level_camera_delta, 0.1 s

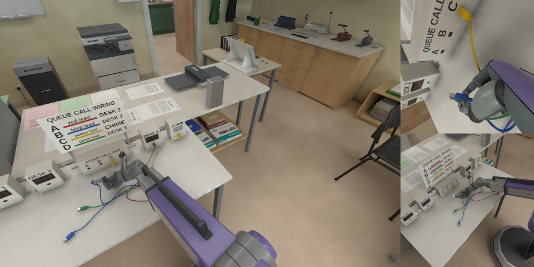R -490 752 497, -91 -1 -40, -22 85 49, 0, tips 15 37 121, 16 59 122, 7 33 70, -8 29 64, -17 31 56. Base. Camera 828, 0 66 75, 100 0 0

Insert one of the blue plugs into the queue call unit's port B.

R498502521486514498501t502518492i503482493m500500500r500500499l500500501
